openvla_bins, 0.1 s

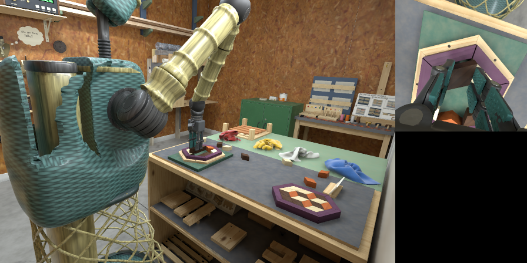R -11 79 1209, -3 97 26, -74 -20 64, 34. Base. Camera 508, 4 -96 -27

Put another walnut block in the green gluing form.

128 129 128 128 130 129 63 128 128 128
